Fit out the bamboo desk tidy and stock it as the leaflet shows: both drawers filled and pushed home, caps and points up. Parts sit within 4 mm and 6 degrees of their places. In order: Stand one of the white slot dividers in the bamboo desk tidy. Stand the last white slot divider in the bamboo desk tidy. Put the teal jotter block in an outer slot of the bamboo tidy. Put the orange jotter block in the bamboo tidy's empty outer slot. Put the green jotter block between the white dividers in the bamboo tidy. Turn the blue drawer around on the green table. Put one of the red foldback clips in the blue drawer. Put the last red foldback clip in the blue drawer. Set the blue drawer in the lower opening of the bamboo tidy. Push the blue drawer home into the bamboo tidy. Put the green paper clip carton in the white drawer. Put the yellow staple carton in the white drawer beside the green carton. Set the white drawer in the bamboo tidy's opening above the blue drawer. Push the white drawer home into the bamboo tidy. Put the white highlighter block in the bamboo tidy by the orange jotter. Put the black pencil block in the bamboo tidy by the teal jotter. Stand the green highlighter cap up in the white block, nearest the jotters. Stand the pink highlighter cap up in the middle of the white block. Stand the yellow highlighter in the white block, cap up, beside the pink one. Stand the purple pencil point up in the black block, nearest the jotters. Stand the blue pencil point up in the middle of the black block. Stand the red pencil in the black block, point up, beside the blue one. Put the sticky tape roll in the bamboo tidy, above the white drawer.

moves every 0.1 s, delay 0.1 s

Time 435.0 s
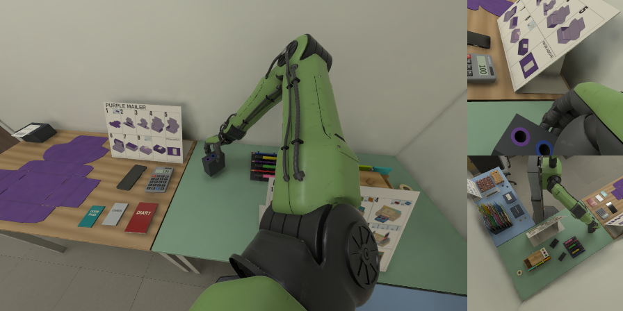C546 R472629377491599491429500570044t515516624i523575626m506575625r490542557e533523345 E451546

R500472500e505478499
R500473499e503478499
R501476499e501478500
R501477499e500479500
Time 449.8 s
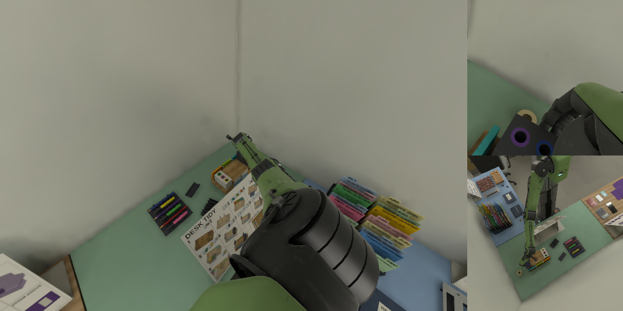C546 R514670422489599507568502573044t514517624i524575626m506576626r490543556e525603331 E451546

R499500500
hold
hold
R499500499
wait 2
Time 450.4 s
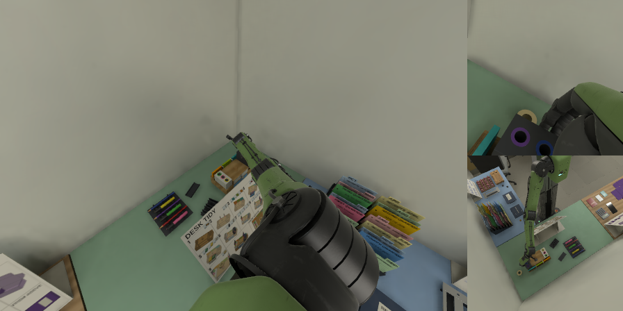C546 R514670422489599507568502573044t514517624i524576626m506576626r490543556e524603331 E451546

hold
R498501500
R498506500e499506501
R498510500e499511501
R499509500e499509501
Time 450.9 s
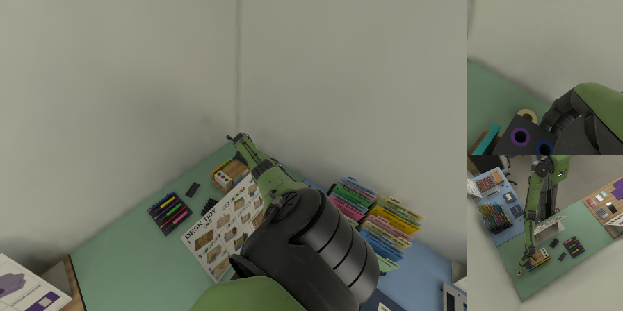C546 R514671422489599507568502574044t514517624i524576626m506576626r490543556e525604331 E451546

hold
hold
hold
hold
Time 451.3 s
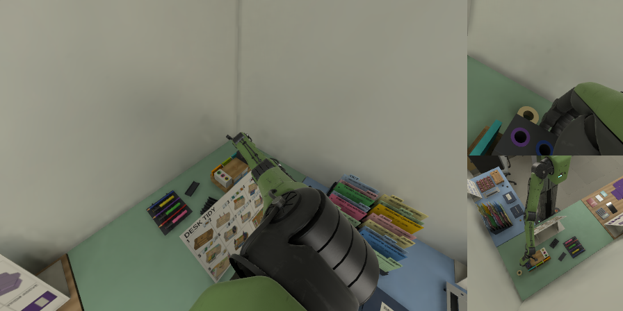C546 R514670422489599507568502573044t514517624i524576626m506576626r490543556e525604331 E451546

hold
R499502500
R498508500e498507501
R498515500t504530493e499516501
R499520500e499520501
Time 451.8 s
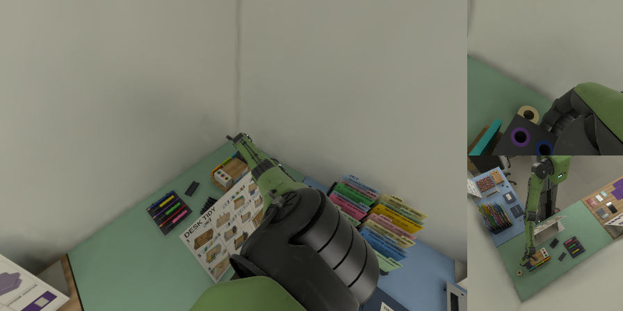C546 R514670422489599508568502573044t514517624i524576626m506576626r490543556e524604331 E451546

R499518501e498517501
R498512500e498511501
hold
hold
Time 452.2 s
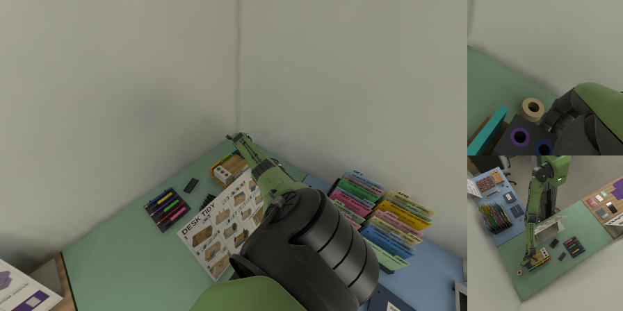C546 R514670422489599507568502574044t515516625i524575626m506576626r490543556e525604331 E451546

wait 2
Rt503524495i499488498m499488497
Rt501509499i500495499m500495499
Rt500499500i500501500m500501500
Rt500498500i500502500m500502500
Rt500497500i500503500m500503500
